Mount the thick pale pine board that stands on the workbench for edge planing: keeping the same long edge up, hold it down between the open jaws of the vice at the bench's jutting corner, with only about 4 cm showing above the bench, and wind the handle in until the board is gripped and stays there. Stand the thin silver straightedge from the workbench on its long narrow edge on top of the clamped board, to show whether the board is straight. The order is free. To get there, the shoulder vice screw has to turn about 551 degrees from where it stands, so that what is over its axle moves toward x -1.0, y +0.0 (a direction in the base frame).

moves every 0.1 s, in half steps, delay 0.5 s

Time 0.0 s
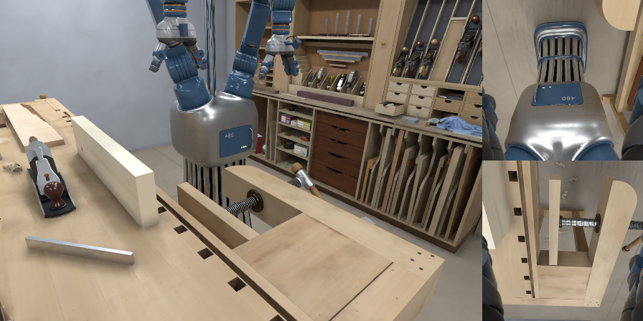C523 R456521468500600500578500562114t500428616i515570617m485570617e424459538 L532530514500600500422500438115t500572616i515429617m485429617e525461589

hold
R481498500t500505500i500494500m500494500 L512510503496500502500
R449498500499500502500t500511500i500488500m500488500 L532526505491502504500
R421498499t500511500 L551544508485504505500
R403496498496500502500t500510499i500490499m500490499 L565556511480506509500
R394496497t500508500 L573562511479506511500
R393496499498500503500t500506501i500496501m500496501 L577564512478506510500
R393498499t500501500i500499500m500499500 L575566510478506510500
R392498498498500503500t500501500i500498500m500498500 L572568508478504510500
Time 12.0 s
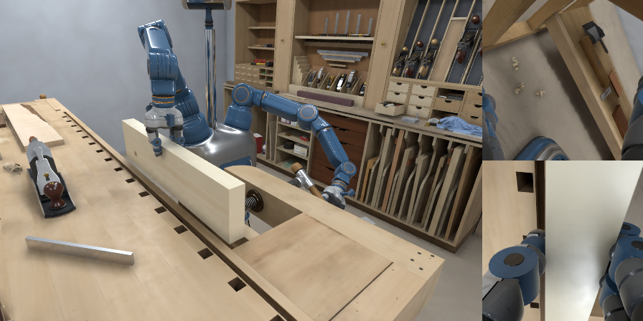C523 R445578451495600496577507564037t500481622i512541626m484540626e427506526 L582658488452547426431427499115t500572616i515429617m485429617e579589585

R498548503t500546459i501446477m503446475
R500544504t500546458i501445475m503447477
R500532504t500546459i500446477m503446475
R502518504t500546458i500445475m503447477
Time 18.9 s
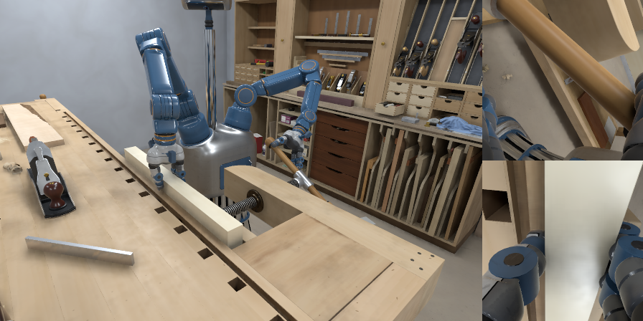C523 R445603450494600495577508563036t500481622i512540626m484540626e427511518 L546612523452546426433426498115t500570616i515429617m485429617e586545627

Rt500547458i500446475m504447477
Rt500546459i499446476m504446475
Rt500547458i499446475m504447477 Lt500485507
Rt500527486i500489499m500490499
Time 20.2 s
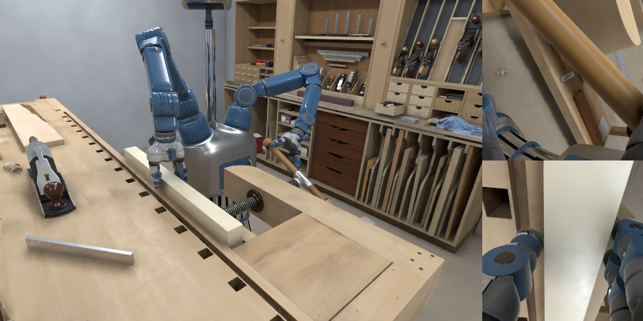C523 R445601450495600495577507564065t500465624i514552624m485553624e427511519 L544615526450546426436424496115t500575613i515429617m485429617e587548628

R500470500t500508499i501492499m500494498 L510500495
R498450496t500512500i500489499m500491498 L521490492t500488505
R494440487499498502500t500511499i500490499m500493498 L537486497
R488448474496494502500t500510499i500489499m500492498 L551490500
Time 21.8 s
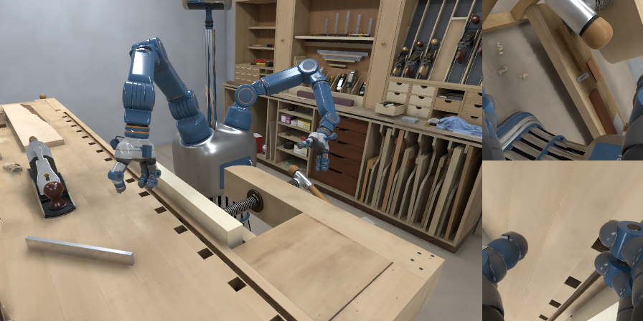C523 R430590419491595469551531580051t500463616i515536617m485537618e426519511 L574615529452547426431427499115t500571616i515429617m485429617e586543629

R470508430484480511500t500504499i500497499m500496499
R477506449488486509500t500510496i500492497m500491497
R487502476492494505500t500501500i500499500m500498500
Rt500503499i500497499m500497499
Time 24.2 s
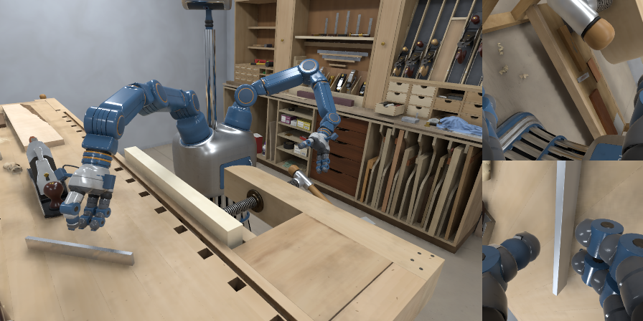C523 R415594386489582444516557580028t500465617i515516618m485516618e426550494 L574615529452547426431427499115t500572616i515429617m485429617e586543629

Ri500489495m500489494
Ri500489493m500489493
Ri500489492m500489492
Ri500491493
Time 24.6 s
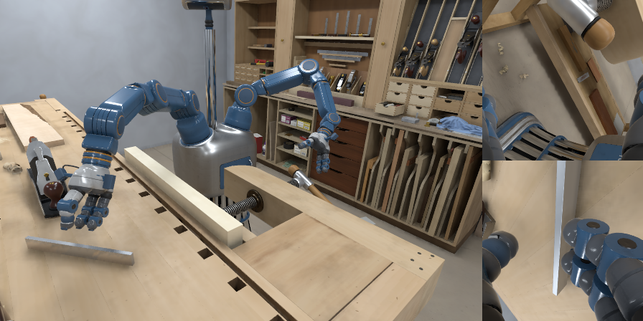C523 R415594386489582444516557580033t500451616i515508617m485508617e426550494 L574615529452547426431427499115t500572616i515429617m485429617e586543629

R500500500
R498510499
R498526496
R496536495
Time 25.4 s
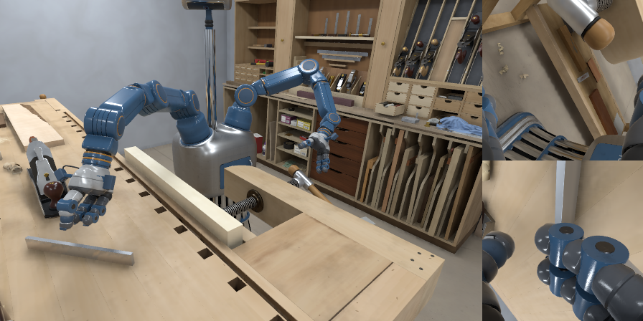C523 R415595386489582444516557580018t500450616i515490607m485491607e426551493 L575615529452547426431427499115t500572616i515429617m485429617e586543629

R500526500
R499516502
hold
hold
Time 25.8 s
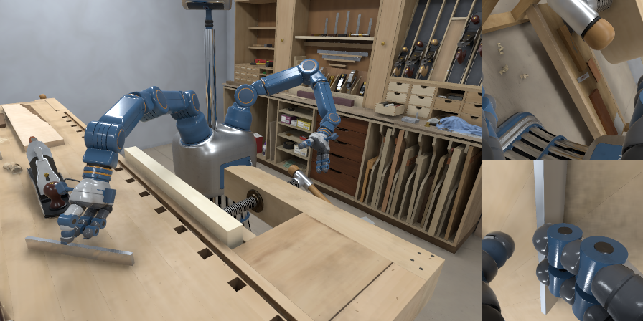C523 R415604384488582444517557580017t500450616i515490606m485490606e426557492 L574615529452547426431427499115t500572616i515429617m485429617e586543629

R500500500
R500500500
Rt500503500
Rt500518500
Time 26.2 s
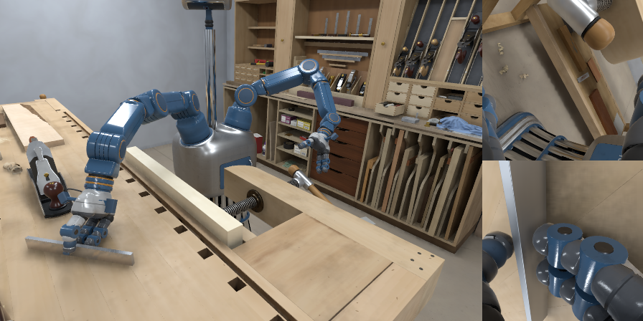C523 R415609384488582444517557580017t500450616i515490606m485490606e425557492 L574615529452547426431427499115t500572616i515429617m485429617e586543629

Rt500512503
Rt500509504
Rt500511502
Rt500512502
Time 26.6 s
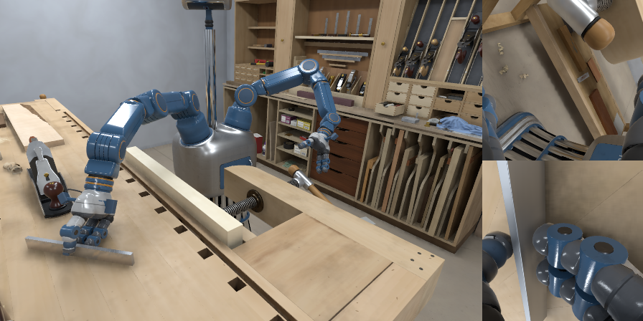C523 R415609384488582444517557580017t500450616i515490606m485490606e426558492 L574615529452547426431427499115t500572616i515429617m485429617e586543629

Rt500513500
Rt500515499
Rt500517497m499497498
Ri500497496m499495496
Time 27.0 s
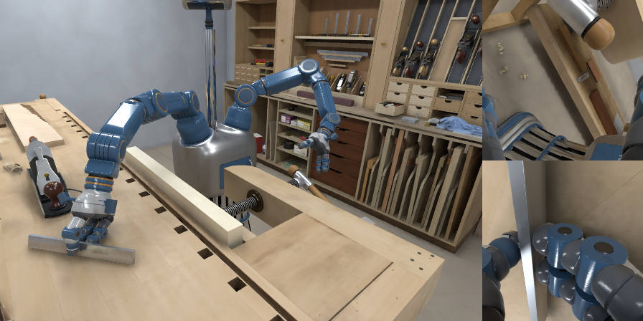C523 R415609384488582444517557580006t500462619i515490606m485490606e426557492 L574615529452547426431427499115t500572616i515429617m485429617e586543629

Ri500494494m499493494
Rt500514496i500492492m499491491
hold
hold
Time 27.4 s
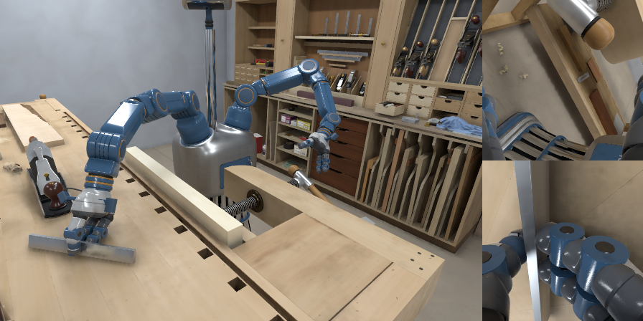C523 R415608384488582443517558580002t500468621i515492608m485492608e425557492 L575615529452547426431427499115t500572616i515429617m485429617e586543629

R501498503
R501488503
R502476504
R505464510i500497497m500497497
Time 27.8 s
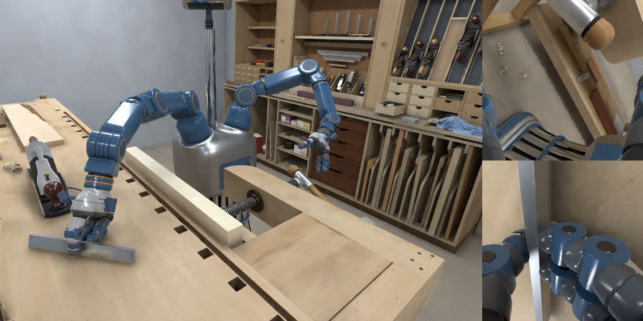C523 R414608384488582443517558580001t500468621i515492608m485492609e425557492 L575615529452547426431427499115t500572616i515429617m485429617e586543629

R509454520i500495495m500496495
R511446525i500493493m500495494
R515446533i501491490m500493492
R519450537i501489488m500491489
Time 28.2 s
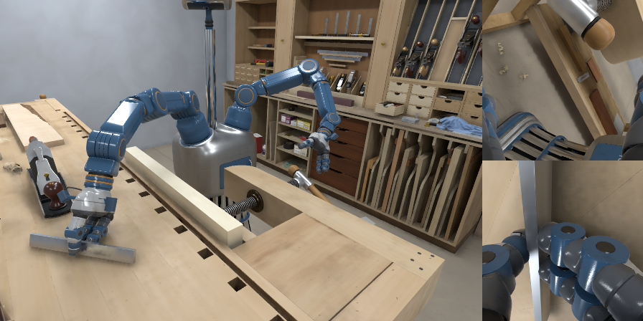C523 R415607385488582444517557580001t500468621i515492608m485492608e425555492 L574615529452547426431427499115t500572616i515429617m485429617e586543629

R525460548504506498500i500488486m500489487
R528472559509514494500
R534484567512520491500
R539494575513522489500
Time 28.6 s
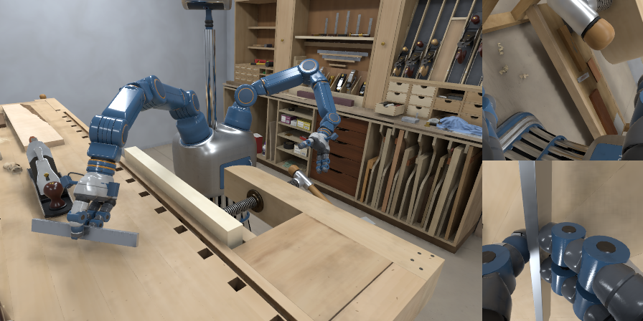C523 R416598388488582444517557580001t500469621i515493609m485493609e424545496 L574615529452547426431427499115t500572616i515429617m485429617e586543629

R540498578513524489500
R538500577512524491500
R540500578512522491500
R540500578514522492500
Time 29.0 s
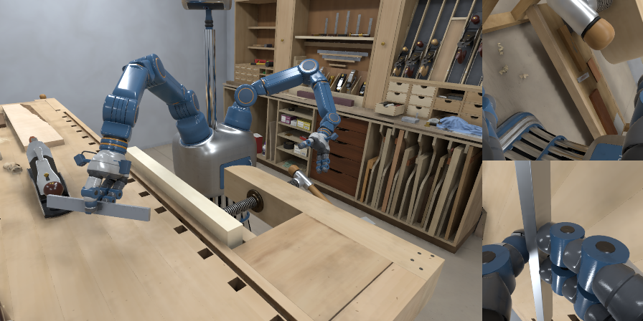C523 R423589400487584448525553581001t500468621i515491608m485492608e425526505 L574615529452547426431427499115t500572616i515429617m485429617e586543629

R540498578514524492500
R541498576513526494500
R541500576512526496500
R541500576512524496500
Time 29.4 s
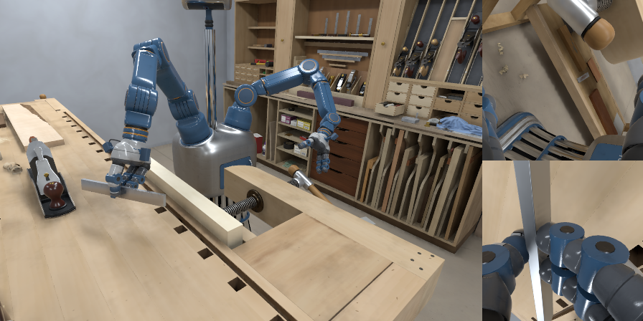C523 R432589417485590459543543579001t500468621i515491607m485492608e428516514 L574615529452547426431427499115t500572616i515429617m485429617e586543629

R539498575512524496500
R537498571512522496500
R532500559512518496500
R525500543509514496500
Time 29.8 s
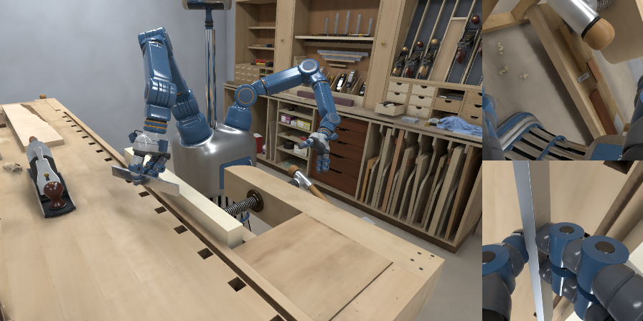C523 R439589432484594469557534574001t500468621i515491607m485492608e429510519 L574615529452547426431427499115t500572616i515429617m485429617e586543629

R515500525505508499500
R505498510
hold
R498498499500500500500
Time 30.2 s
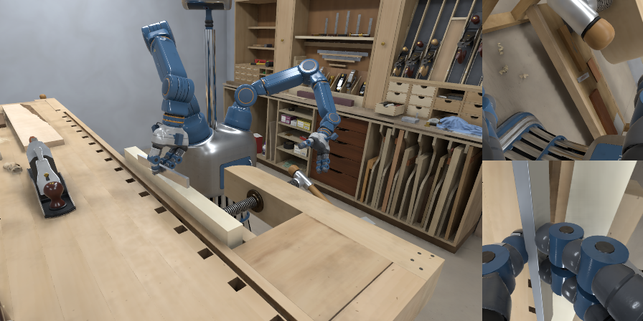C523 R448589449482596480571526565001t500468621i515491607m485492608e431506525 L574615529452547426431427499115t500572616i515429617m485429617e586543629

hold
hold
R496508502495504504500
R496516502491506506500
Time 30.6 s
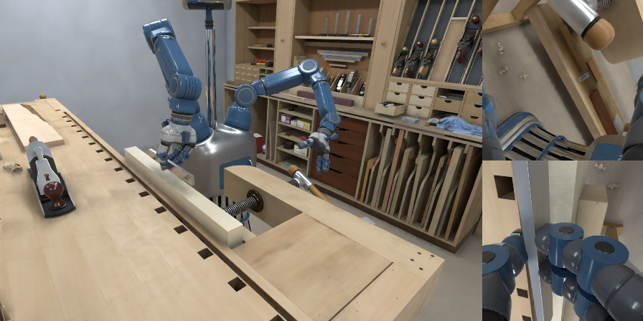C523 R451590455482597486576522561001t500468621i515491607m485492607e431504527 L575615529452547426431427499115t500572616i515429617m485429617e586543629

R496518502494504506500
R496518502
R499518502
R500516500
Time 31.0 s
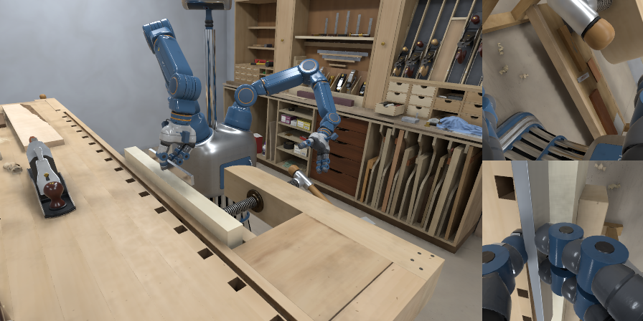C523 R451590455482597486576523561001t500468621i515491607m485492607e431504527 L574615529452547426431427499115t500572616i515429617m485429617e586543629

R500508500
hold
R499498502
hold
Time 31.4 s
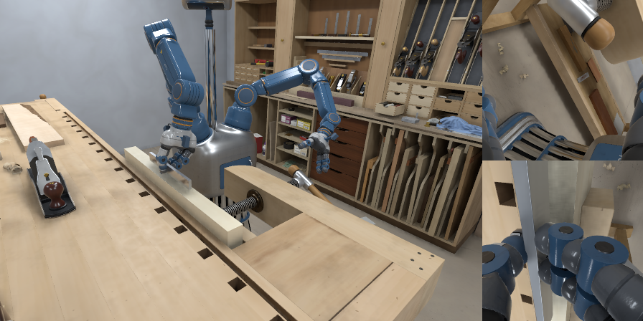C523 R450594455478596483577528558001t500468621i515490607m485492607e432505525 L574615529452547426431427499115t500572616i515429617m485429617e586543629

Rt500502499i500506506m500506506
Rt500490497i500510508m500509508
Rt500491497i500513510m500512510
Rt500491496i500516510m500515509
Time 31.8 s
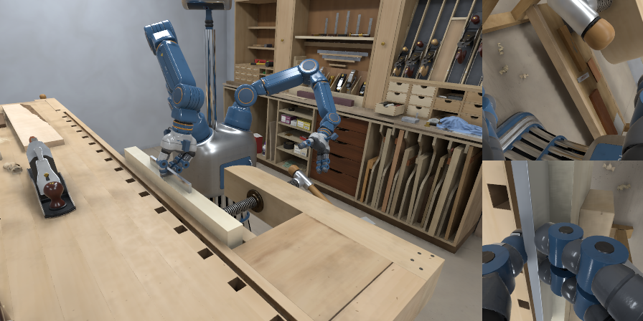C523 R450596455478596483577528558001t500468621i515490607m485492607e432505525 L574615529452547426431427499115t500572616i515429617m485429617e586543629

R500500500t500488497i500507505m500508505
Rt500493498i500501501m500501501
Ri500499500m499499500
Ri499498499m499497499
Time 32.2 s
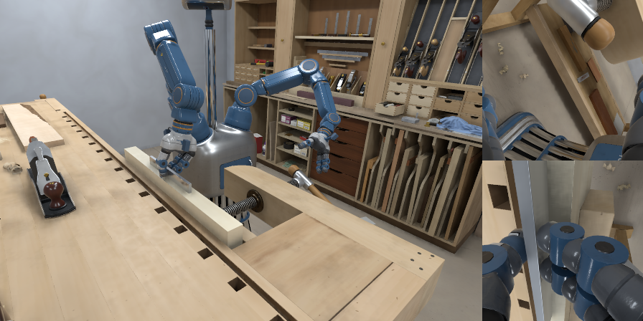C523 R450596455478596483577528558006t500466621i515493610m485494610e432505525 L575615529452547426431427499115t500572616i515429617m485429617e586543629

Ri499497498m499497498
Rt500501500i499497498m499497498
Ri500498499m500499499
Rt500503500i500501501m500501501
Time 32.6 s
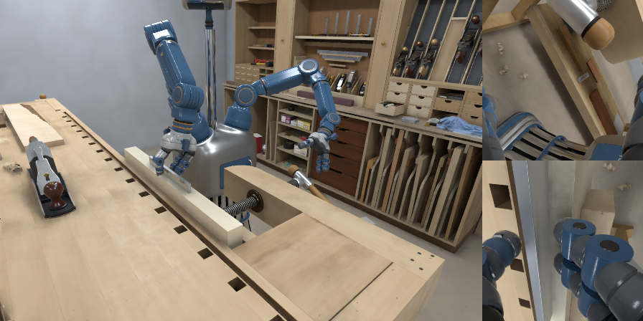C523 R450596455478596483577528558026t500454617i515502617m485503617e432505525 L574615529452547426431427499115t500572616i515429617m485429617e586543629

Rt500503499
R500498500t500503499i500502501m500502501
R500484500t500503499
R500468500m501502501
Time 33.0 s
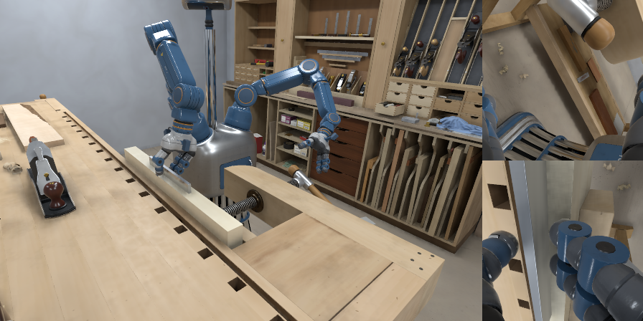C523 R450596455478596483577528558023t500453617i515499615m484499615e432505525 L574615529452547426431427499115t500572616i515429617m485429617e586543629

R499456502
R500450504m500502501
R498450515
R497450528
R495450544
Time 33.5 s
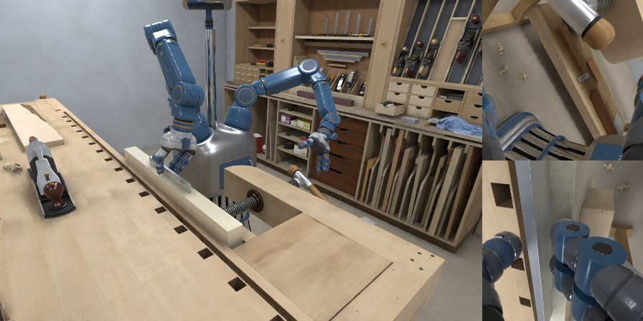C523 R450594455478596483577528558020t500457616i515499615m484499615e432505525 L575615529452547426431427499115t500572616i515429617m485429617e586543629

R494452552
R495460546
R497472536
R499486518
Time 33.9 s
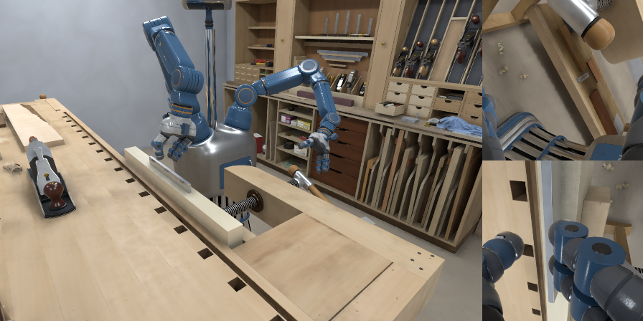C523 R450583458478596483577528558018t500458616i515499615m485499615e430502530 L575615529452547426431427499115t500572616i515429617m485429617e586543629

R500496504
hold
hold
hold
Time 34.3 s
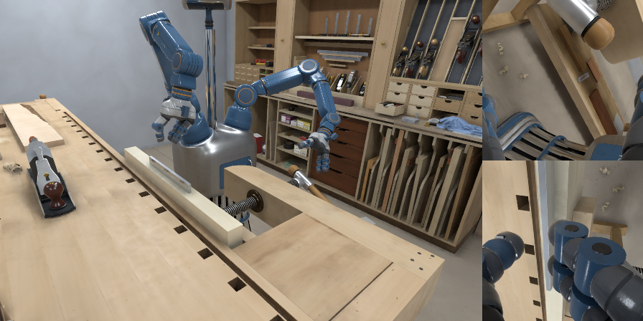C523 R449573468478596482577528558018t500458616i515499615m485498614e425498540 L574615529452547426431427499115t500572616i515429617m485429617e586543629

hold
hold
hold
hold
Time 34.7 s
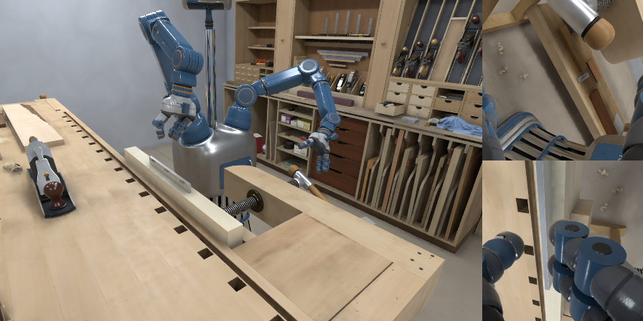C523 R449572469478596483577528558018t500458616i515499615m485498614e424497542 L574615529452547426431427499115t500572616i515429617m485429617e586543629

hold
hold
hold
hold
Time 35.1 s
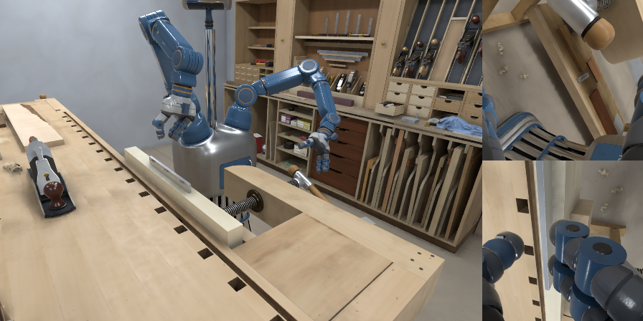C523 R449572469478596483577528558019t500458616i515500615m485499615e424497542 L574615529452547426431427499115t500572616i515429617m485429617e586543629

done
